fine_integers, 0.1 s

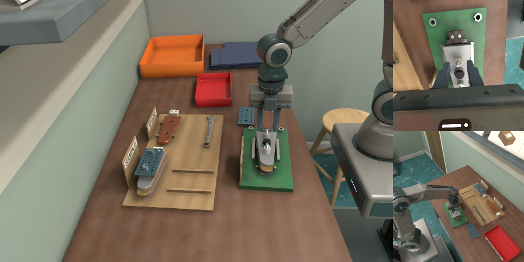R 419 59 91, 1 0 -100, -100 9 -1, 31. Base. Camera 525 823 617, 11 -81 -58, -99 -8 -7
41866,5948,9122,-21180,23122,-89,3138,0,0,0

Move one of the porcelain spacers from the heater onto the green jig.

41872,5954,7214,-21199,23118,-69,3138,5,0,-1
